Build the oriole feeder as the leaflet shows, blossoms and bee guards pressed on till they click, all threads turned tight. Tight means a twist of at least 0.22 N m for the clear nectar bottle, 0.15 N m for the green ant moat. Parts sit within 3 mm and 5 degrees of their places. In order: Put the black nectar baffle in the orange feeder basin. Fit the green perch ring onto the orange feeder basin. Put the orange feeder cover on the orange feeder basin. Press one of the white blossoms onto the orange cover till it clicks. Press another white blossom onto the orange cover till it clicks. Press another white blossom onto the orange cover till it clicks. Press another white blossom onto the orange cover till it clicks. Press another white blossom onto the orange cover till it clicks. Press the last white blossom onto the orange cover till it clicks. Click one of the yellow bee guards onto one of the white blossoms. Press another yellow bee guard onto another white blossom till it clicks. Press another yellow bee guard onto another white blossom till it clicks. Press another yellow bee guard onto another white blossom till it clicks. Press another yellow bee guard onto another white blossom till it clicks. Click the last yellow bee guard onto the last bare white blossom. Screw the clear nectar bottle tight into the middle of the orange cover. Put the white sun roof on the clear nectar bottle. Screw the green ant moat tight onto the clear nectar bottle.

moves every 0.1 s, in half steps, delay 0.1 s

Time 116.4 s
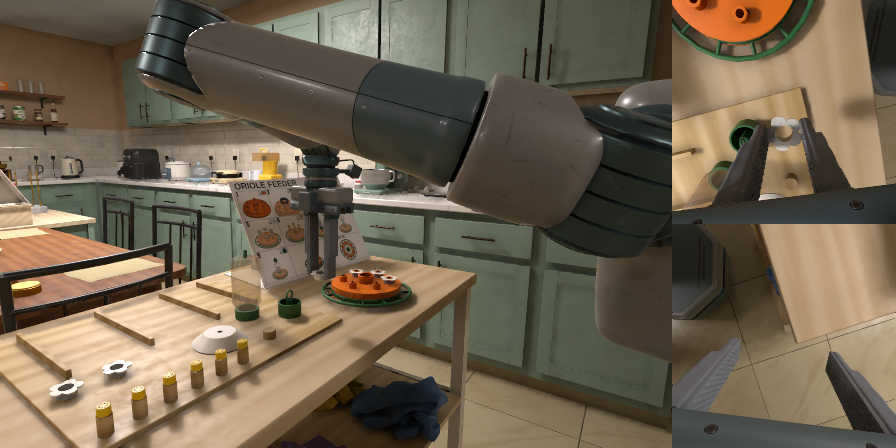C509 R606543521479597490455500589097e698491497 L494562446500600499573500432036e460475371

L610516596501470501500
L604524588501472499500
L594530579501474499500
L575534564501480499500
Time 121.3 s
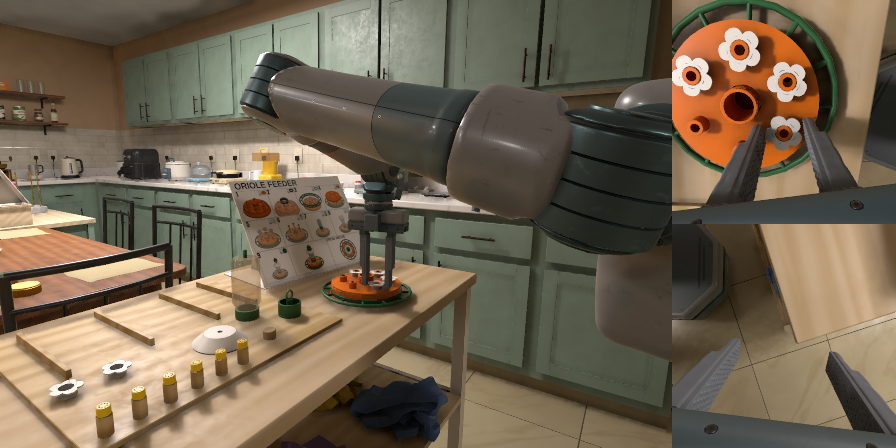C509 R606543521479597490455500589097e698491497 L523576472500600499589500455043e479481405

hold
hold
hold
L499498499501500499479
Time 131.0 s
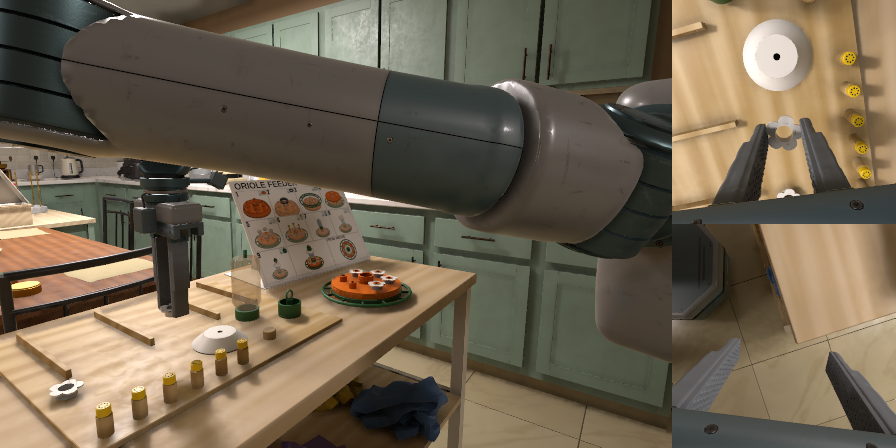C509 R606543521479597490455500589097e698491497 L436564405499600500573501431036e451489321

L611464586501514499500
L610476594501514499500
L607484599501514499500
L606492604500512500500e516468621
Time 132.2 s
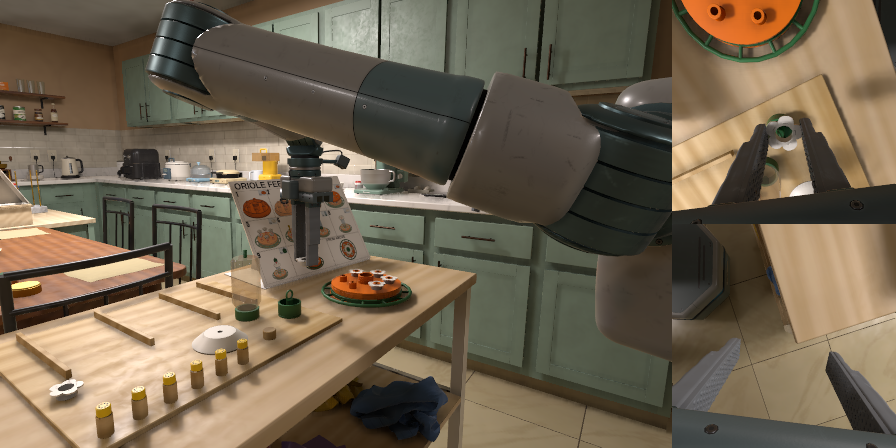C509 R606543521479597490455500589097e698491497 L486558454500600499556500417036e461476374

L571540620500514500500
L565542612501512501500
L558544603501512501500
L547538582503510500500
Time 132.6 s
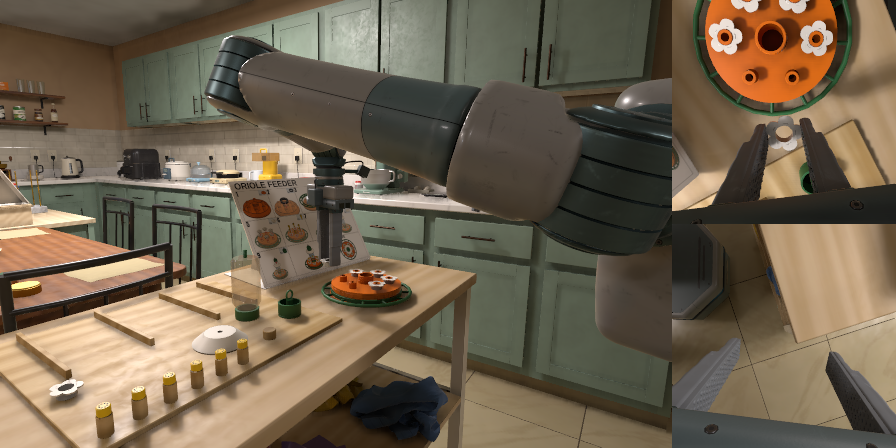C509 R606543521479597490455500589097e698491497 L498565474500600499550499413036e471479395

L535534562
L521526539503504500500
L512518522
L506510508
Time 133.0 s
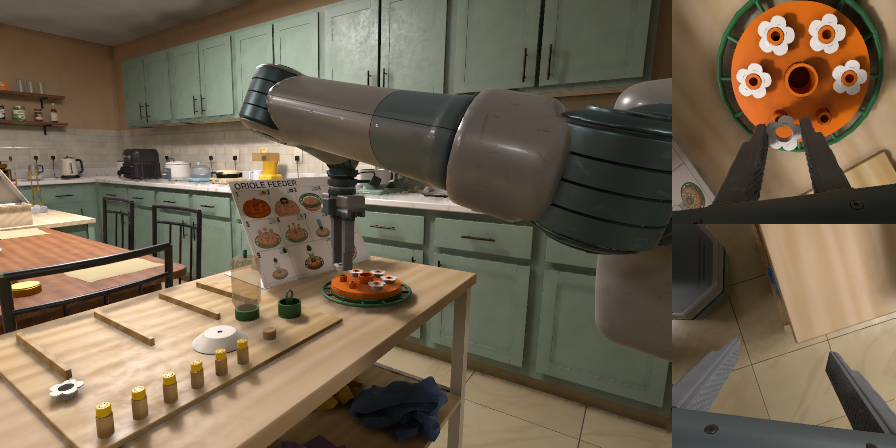C509 R606543521479597490455500589097e698491497 L504570485500600499546499411036e478485406

hold
hold
hold
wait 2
L498498496
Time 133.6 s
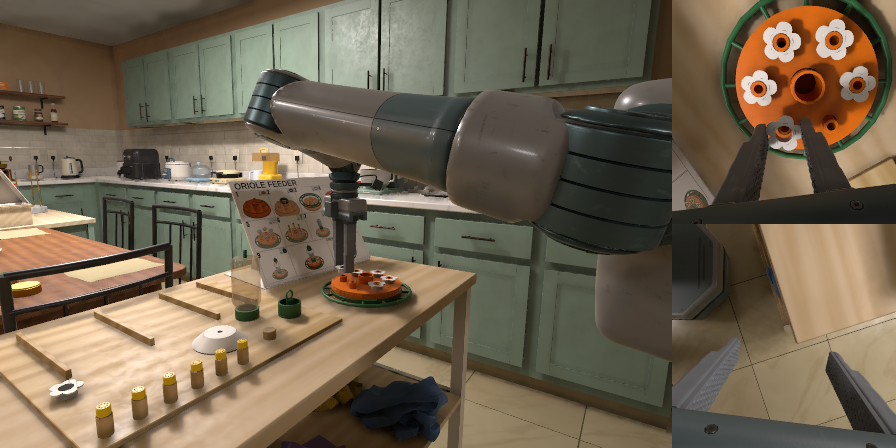C509 R606543521479597490455500589097e698491497 L505572487500600500546500411036e479486407

L497500494
hold
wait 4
L500500497
L500504497
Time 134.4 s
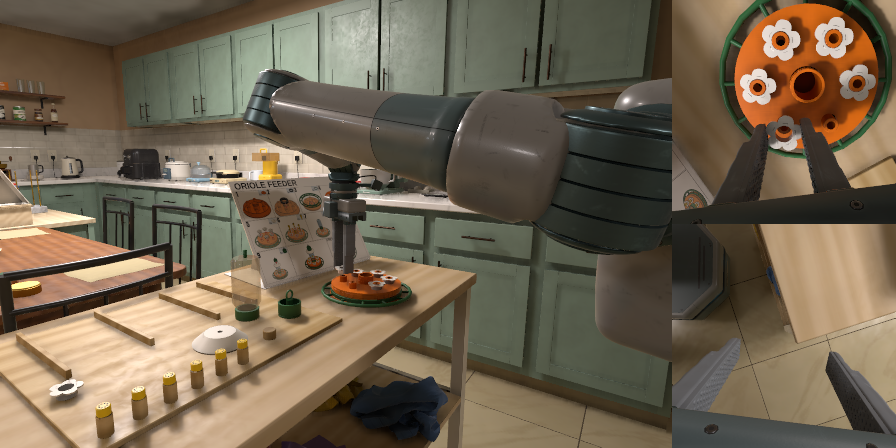C509 R606543521479597490455500589097e698491497 L505572487500600500546500411036e479486407

L500508497
L500512497
L500512497
hold
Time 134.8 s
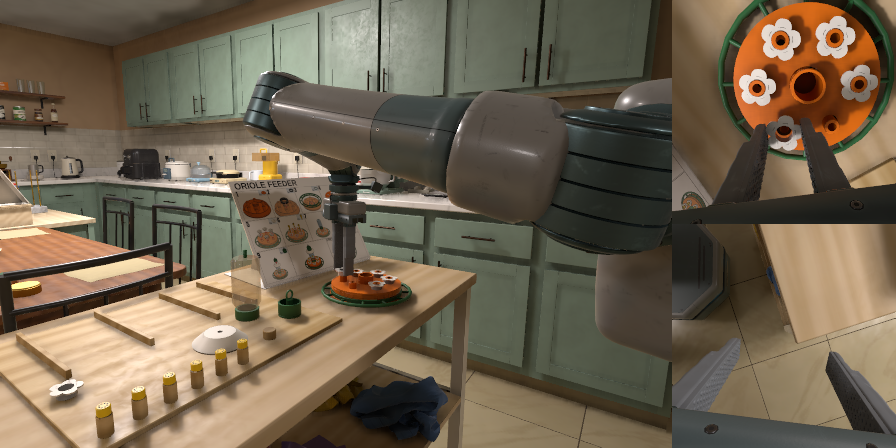C509 R606543521479597490455500589097e698491497 L505574487500600500546500411036e479487407

hold
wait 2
L500506497
L500512497
L498514496
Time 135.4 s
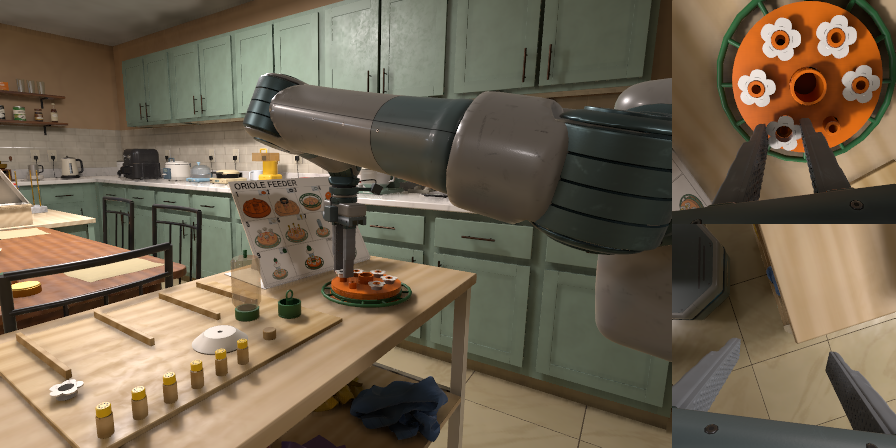C509 R606543521479597490455500589097e698491497 L505575487500600500546500411036e479487407

L500512497500500500510
L500506497500500500507
L500502497
hold
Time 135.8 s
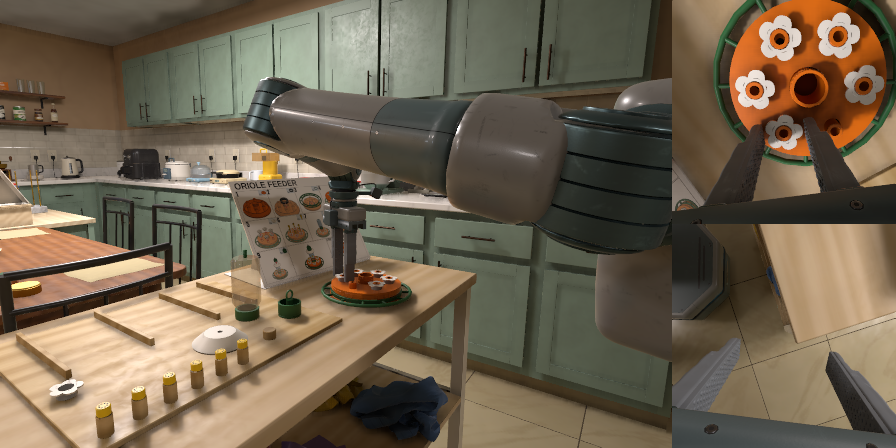C509 R606543521479597490455500589097e698491497 L505577486500600500546500411043e479489408

L500496497
L500484497
L500474497
L500474497e506486503
hold
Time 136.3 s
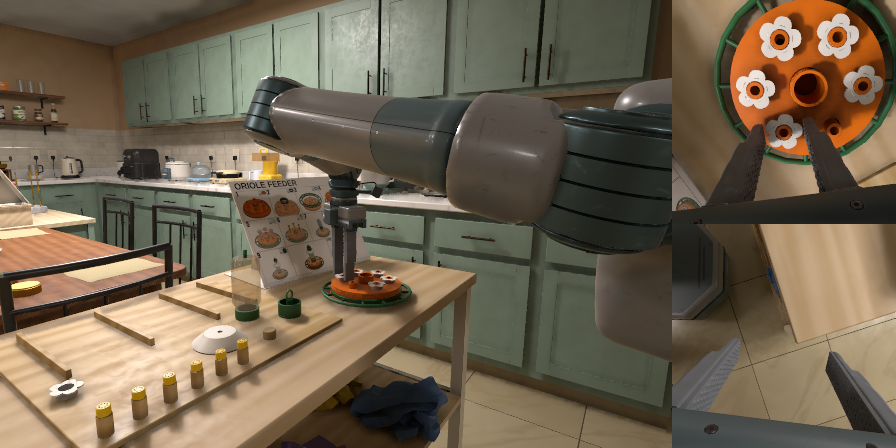C509 R606543521479597490455500589097e698491497 L505576487500600500546500411043e479488407

hold
hold
hold
L500498497500500500479
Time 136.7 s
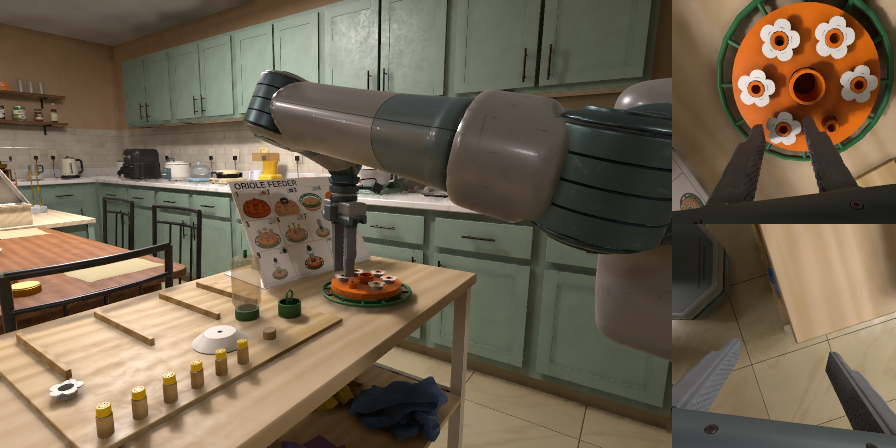C509 R606543521479597490455500589097e698491497 L505574486500600500546500411043e479486407

hold
hold
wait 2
L499504499
L499512499
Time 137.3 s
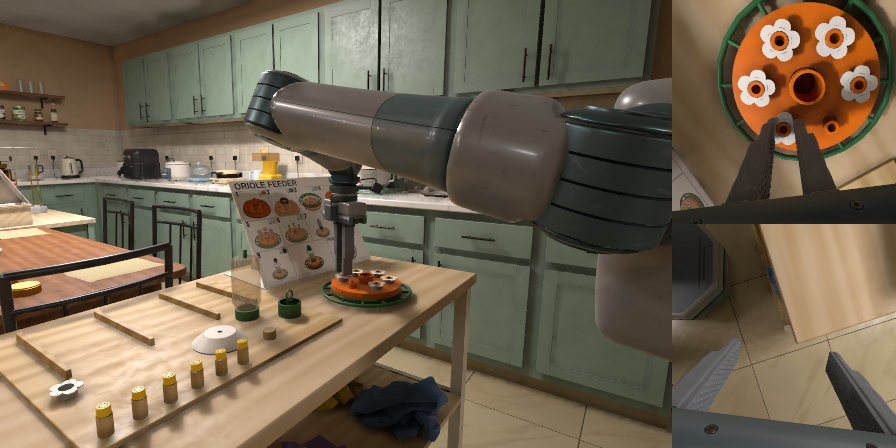C509 R606543521479597490455500589097e698491497 L505574486500600499546500411022e479486407

L500518497
L498522496
L498520496
L500524497
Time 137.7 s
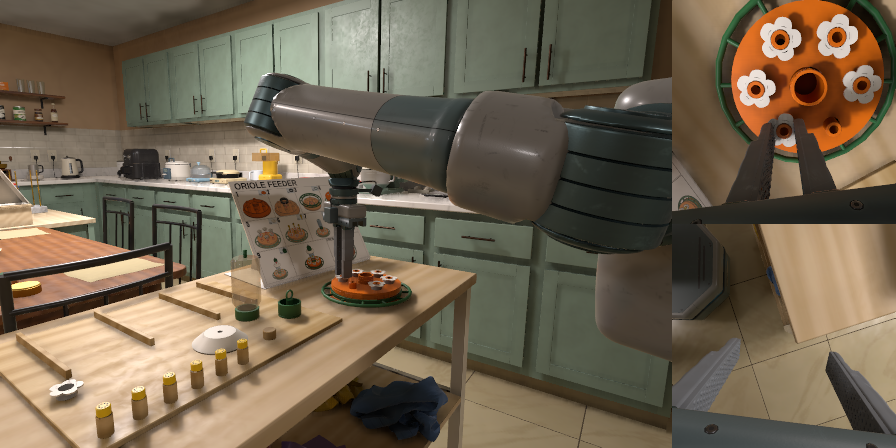C509 R606543521479597490455500589097e698491497 L505576487500600500546500411022e479487408

L500526497500500500500
hold
L500508497
L500492497
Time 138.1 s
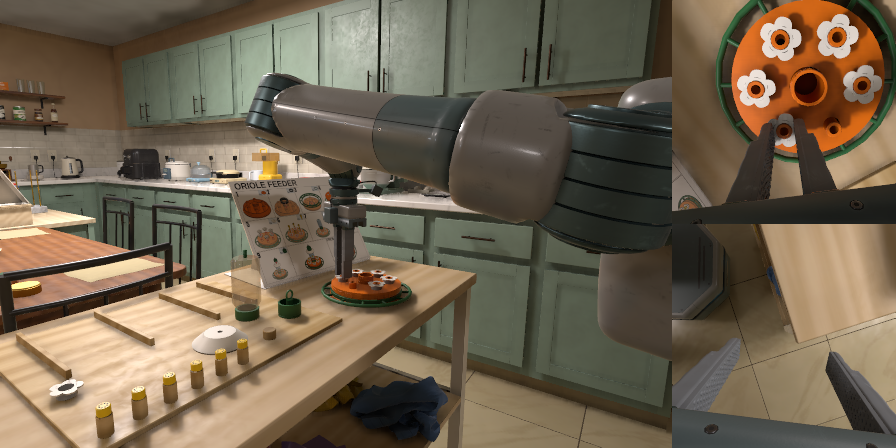C509 R607543520479597490455500589097e698491497 L505576487500600500546500411022e479488408

L500488497
hold
L500488494
hold
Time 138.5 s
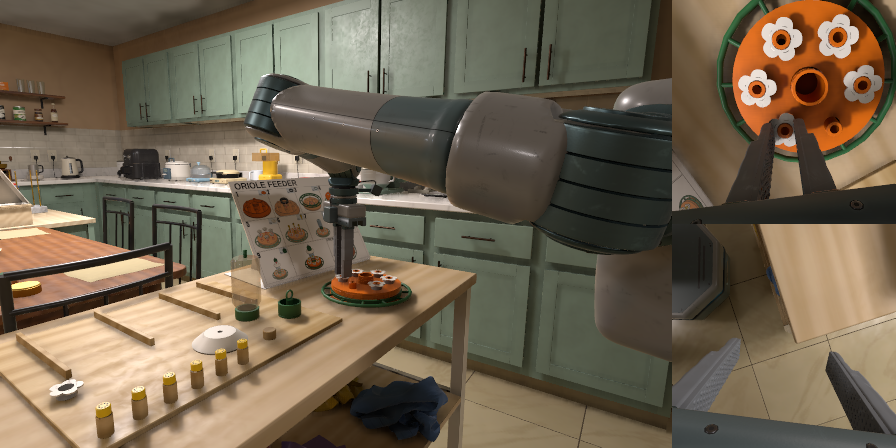C509 R606543521479597490455500589097e698491497 L505575487500600500546500411022e479487408

hold
hold
L500492497
L500486497
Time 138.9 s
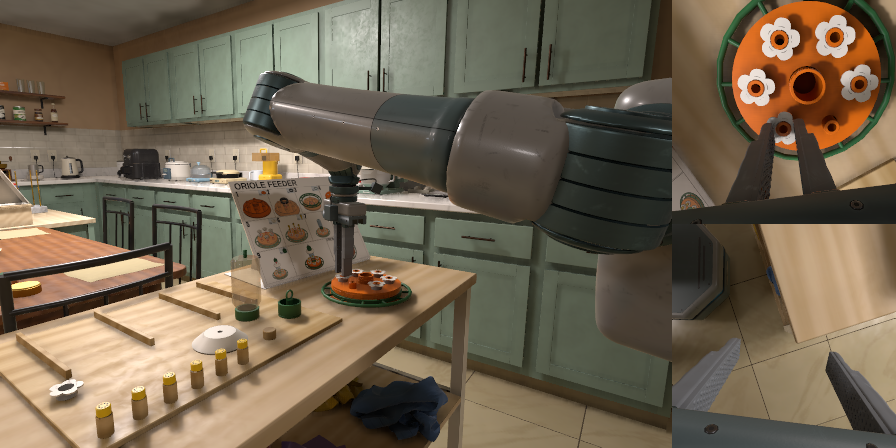C509 R606543521479597490455500589097e698491497 L505574486500600500546500411022e479486407

L501472496
L497462492
L489454479500504500500
L480454463500506500503
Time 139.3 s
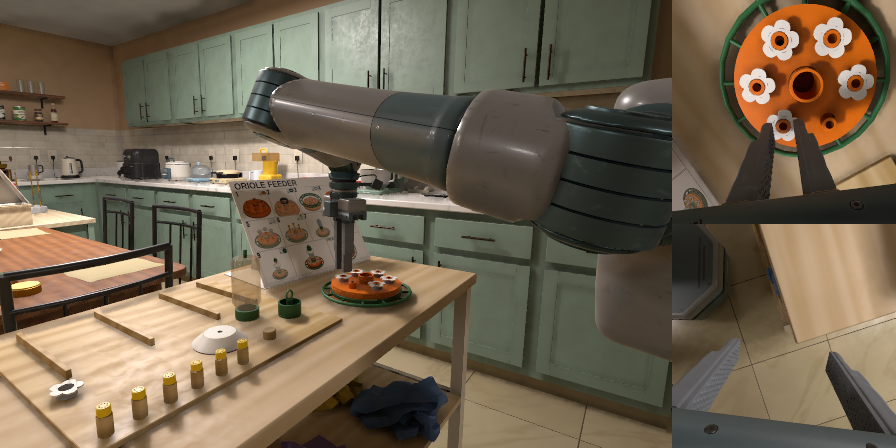C509 R606543521479597490455500589097e698491497 L505571486500600500546500411022e479485407

L467460439500512500500
L453468418500514500500e451476427
L442480397500518500500e440482409
L433488381500520500504e434490392
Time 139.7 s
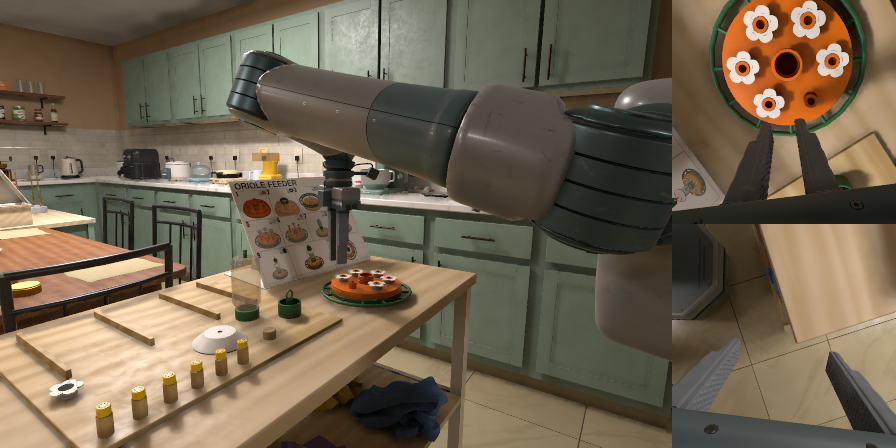C509 R606543521479597490455500589097e698491497 L500565479499600500541500409025e473480399

L429494371499522499500e432498382
L426498368499524499500e436502375
L422498370499524499500
L417500371499524499505
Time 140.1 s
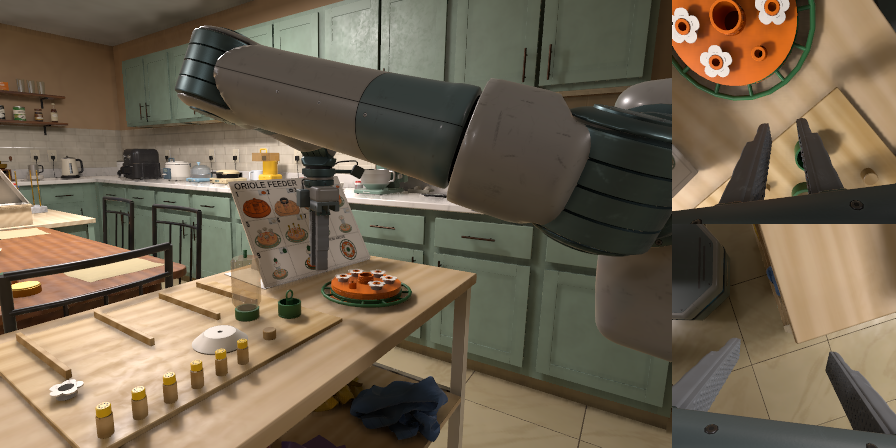C509 R606543521479597490455500589097e698491497 L489563460500600501530501405029e462479380

L412498377499524499500
L406500380499524501500
L404500383499522501500e470522377
L402500385499522501505e477522378
